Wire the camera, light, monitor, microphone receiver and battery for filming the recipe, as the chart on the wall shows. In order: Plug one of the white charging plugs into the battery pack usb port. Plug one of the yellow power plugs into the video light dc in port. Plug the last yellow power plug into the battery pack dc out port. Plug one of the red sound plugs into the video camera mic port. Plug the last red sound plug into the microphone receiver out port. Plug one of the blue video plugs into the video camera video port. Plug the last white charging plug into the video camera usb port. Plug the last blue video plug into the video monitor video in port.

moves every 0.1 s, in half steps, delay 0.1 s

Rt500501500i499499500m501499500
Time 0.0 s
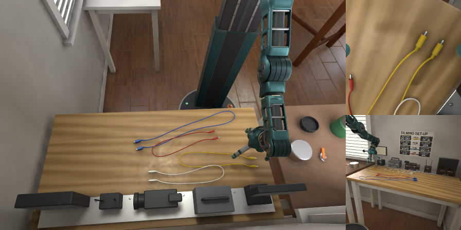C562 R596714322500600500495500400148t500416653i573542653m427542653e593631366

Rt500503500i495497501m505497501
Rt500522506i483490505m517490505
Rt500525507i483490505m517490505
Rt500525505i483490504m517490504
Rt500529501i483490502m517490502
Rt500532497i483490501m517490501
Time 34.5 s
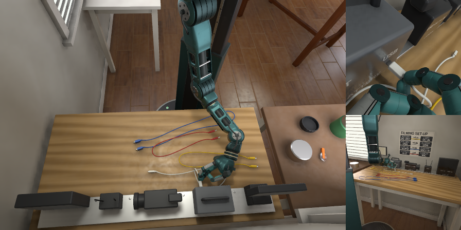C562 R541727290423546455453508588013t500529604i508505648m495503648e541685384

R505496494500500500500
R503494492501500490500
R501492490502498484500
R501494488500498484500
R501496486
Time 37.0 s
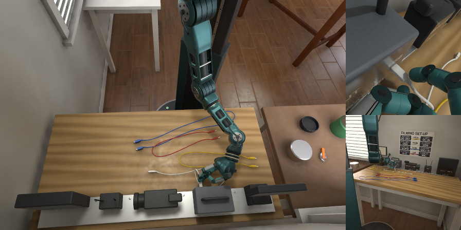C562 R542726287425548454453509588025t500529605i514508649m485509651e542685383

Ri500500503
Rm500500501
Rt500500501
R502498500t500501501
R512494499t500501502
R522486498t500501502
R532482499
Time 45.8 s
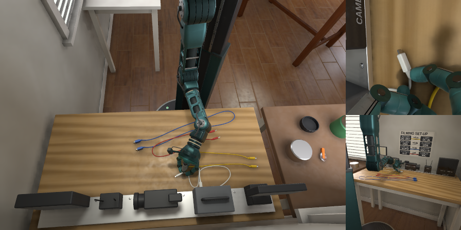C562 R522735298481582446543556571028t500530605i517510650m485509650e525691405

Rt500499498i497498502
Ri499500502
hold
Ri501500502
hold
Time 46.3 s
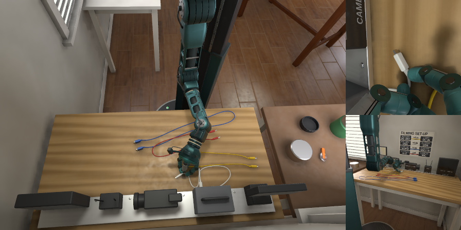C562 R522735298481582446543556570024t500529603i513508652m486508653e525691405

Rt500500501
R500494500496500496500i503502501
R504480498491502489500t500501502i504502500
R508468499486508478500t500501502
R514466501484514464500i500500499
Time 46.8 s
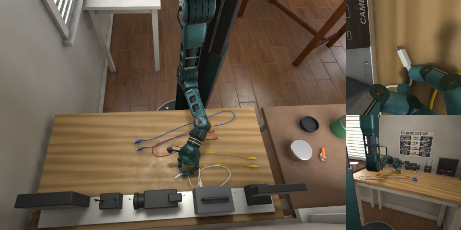C562 R523732298485581443547556568025t500529605i515509653m486508653e525691406

R518472504483518450500t500500501i498499500
R521476506484520440500i498499500
R523480506484520436500
R526484505487522434500
R528488505489522435500
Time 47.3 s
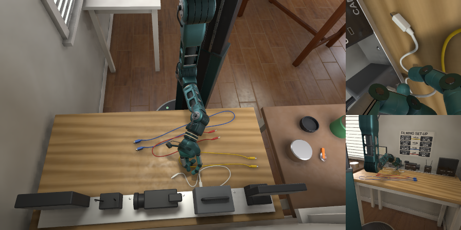C562 R529726299512573432579534550025t500529607i514508653m486508653e524691411

R532488505491522435500
R532490505492522435500
R532492505496524435500
R532494505499524434500
R534494505501524434500
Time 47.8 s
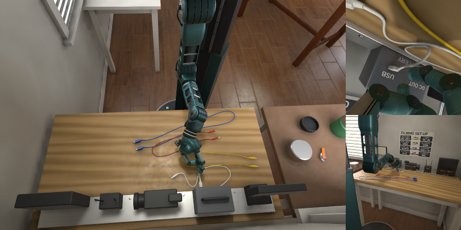C562 R537722300534554423594485531025t500529606i514508653m486508653e524690415

R534496505503524434500
R536496506504524436500
R535498508506524436500
R535498508509524435500
R536498506511524435500
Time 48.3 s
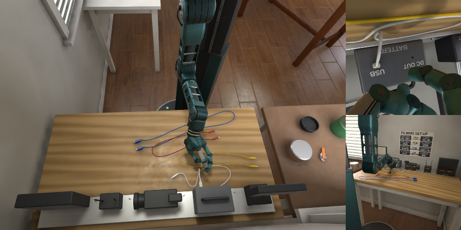C562 R547721301541533415574433510025t500529606i514508653m486508653e523690416

R538498506512524437500
R538498506516524437500
R538498506518524438500
R538498504520526438500
R538498506524526440500
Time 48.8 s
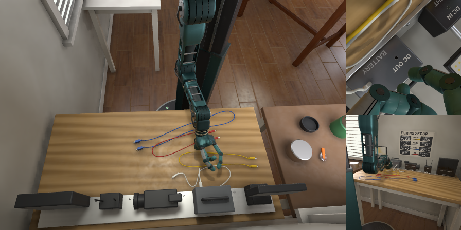C562 R556720302537522410526404487025t500529607i514508653m486508653e523690416

R538498506526524440500
R540498504528524443500
R538498504530526443500
R538498504534524443500
R538498506536524445500
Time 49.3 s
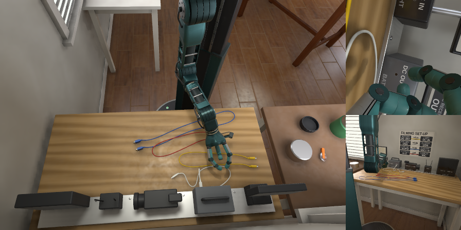C562 R566720304527528408470411464025t500529606i514508653m486508653e523691413

R538498504537524447500
R540498504539524448500
R538500504543522450500
R538498504545520452500
R536500502547520452500
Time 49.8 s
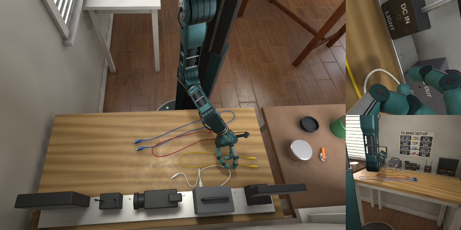C562 R575720305526548416428451450025t500529606i514508653m486508653e525691407

R536500502551520455500
R536500502552518459500
R536502502556518461500
R534504501558516464500
R532504501560514466500
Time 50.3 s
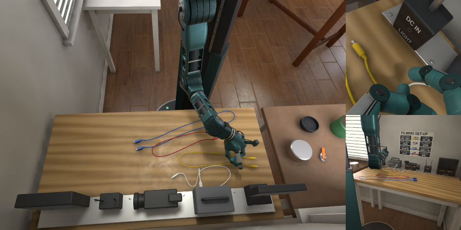C562 R586721306536573442410510457025t500529606i514508653m486508653e529689394

R530504501560514468500
R526506499561512472500
R524508498565510474500
R520508498563508478500
R514510497554508483500
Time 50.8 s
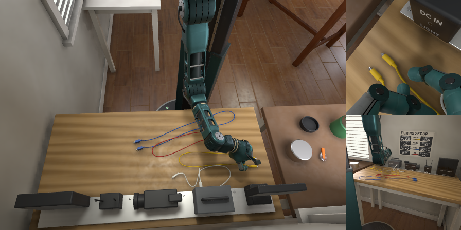C562 R593723307551583478414547480025t500529607i514508653m486508653e532686382

R508510499541506490500
R506510499531504495500
R504506500519502496500
R502504500
hold
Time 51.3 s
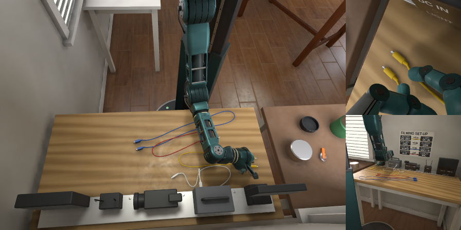C562 R595725308557582501418557499025t500529606i514508653m486508653e533682371

hold
hold
R512512499
R526524499
R534534499
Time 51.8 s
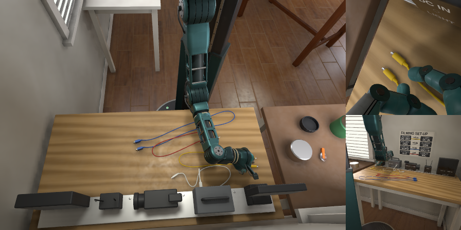C562 R597727308557582501418557499025t500529606i514508653m486508653e533681371

R532536499500500502500
R524532500
R516526500
R506518501
R502510500
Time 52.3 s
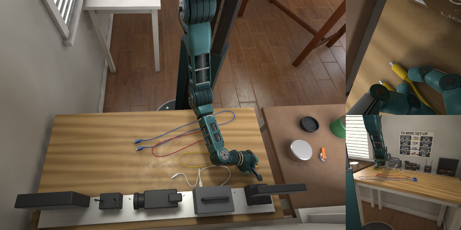C562 R603735308556583501417556499024t500529607i514508653m486508653e537679368

R500506500
hold
hold
Rm498501500
Ri491495498m508495498
Ri486492491m515492491
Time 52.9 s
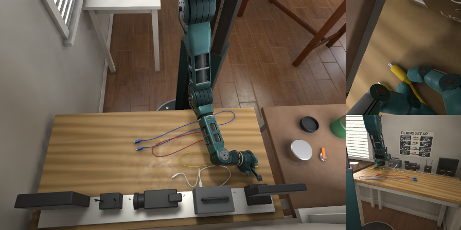C562 R603735307556583501417556499023t500529607i513508652m487508652e537679367

Ri488493492m513492492
Ri490495493
Rm509495494
hold
Rt500500498i491495495m508496495
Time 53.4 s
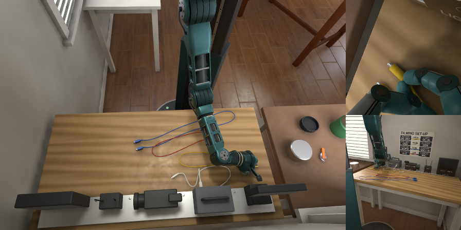C562 R603736308556583501417556499016t500529607i508505650m492505650e537679367

hold
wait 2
Ri490494494m511494494
Ri486492490m514492490
Rt500500501
hold
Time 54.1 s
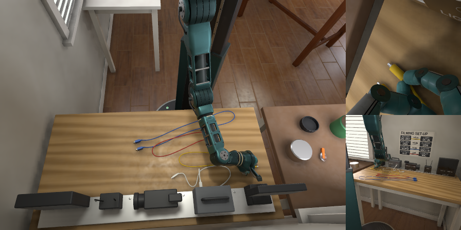C562 R603736308556583501417556499015t500529605i508505649m492505650e537679367

Rt500500502
Rt500500501
Rt500500498m513493491
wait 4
R500490500494500497500
R498478500486504495500
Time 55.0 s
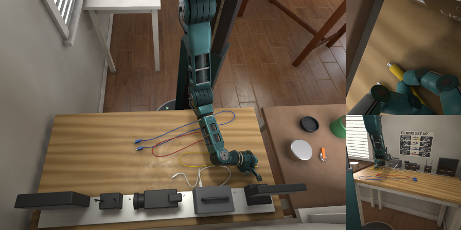C562 R603736307556583501417556499015t500529604i508504649m492505649e537679368

R498468502477516490500
R495466506474528483500
R495466508476538479500
R495468506480546478500
R498474502486550478500
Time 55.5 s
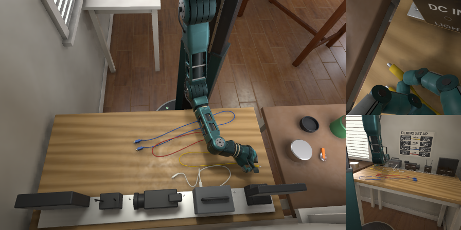C562 R602728307562575476423564502015t500529604i508504649m492505649e533686383

R496482502490552481500
R496488500496552483500
R494490499501550486500
R494492499505548488500
R496492500507546491500
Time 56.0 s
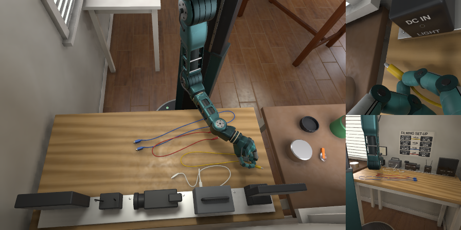C562 R601723307555564445441575529013t500529604i507504648m493504649e529690401

R496494498509544491500
R496494496511544493500t500500503
R497498494517546496500t500500502
R497498494520546498500t500499499
R497500490524548500500
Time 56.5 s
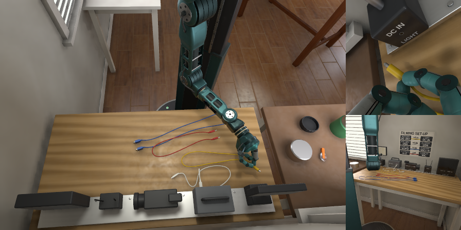C562 R600722306535566434463575555013t500529606i507504649m493504649e530690403

R497502488528546501500
R499504486528542503500
R499504486524534504500
R499506486518524504500
R501504488514516503500
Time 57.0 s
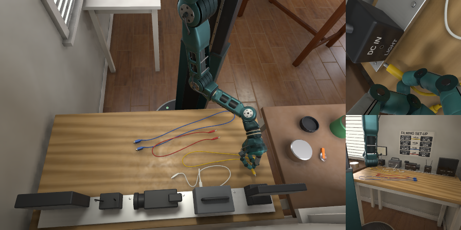C562 R599723303510580441488560579013t500528604i507504649m493504649e541688394

R499502492
hold
hold
R500500500
R500500498502502498500
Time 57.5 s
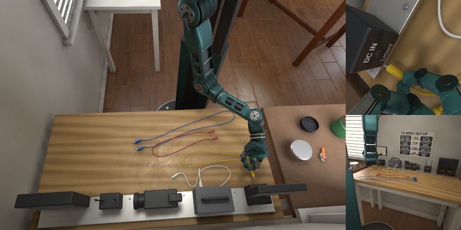C562 R599724301505584446493554584013t500528604i507504649m493504649e545686391

R501502488509504491500
R500504478518504482500
R501502474521504476500
R500500476520504478500
R500502484514502485500
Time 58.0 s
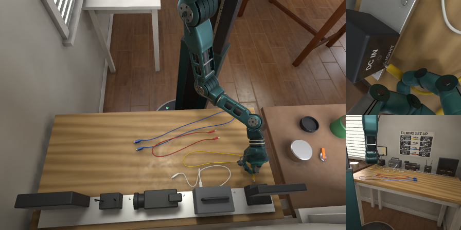C562 R599725297515588456502545589013t500528604i507504649m493504649e546685387

R499502490509502491500
hold
R500498498
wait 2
R498498500
R496494498
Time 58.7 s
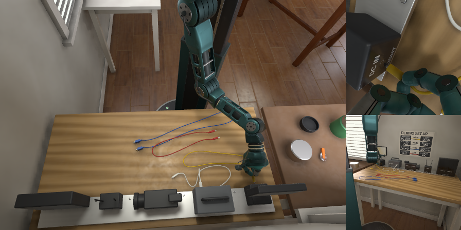C562 R599725296519590461505539592013t500528604i507504649m493504649e546684384

R494494495
hold
R502502496
R506506497
R506506497
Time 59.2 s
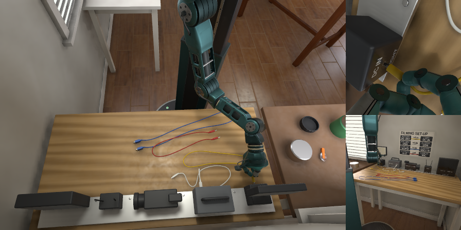C562 R599724295519590461505539592013t500528604i507504649m493504649e546684384

R506506497
R506506497
hold
R500500496
R499498494
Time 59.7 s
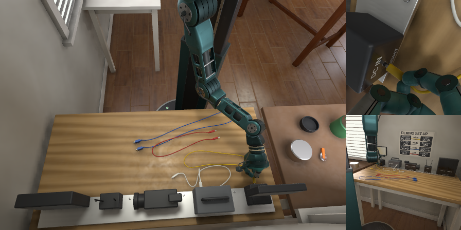C562 R600726294519590461505539592013t500528604i507504649m493504649e547684383

R497496494
R497496494
R497496492
R499496488
R500496484
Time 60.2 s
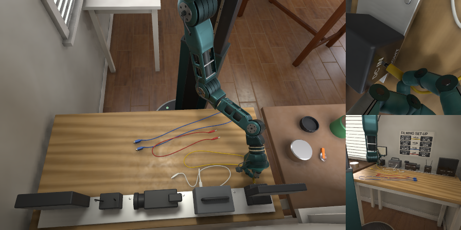C562 R600725294519590461505539592013t500528604i507504649m493504649e547684383

R500496482
R500496480
R500496476
R501498474
R501496474
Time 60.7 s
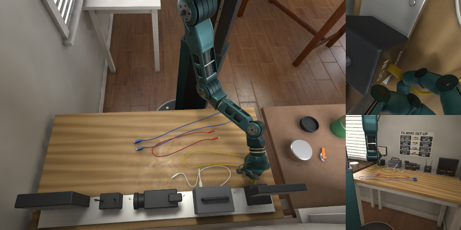C562 R600725292519590461505538592013t500528604i507504649m493504649e548683381

R500502496500500500500
hold
hold
hold
hold
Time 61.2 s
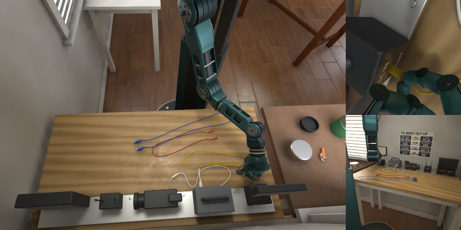C562 R599725292519591462505538592014t500528604i508505649m493504649e548683381

hold
Rt500500499i490494493m509495494
Ri507504500m493504500
Ri507504499m493504499
Rm493504499
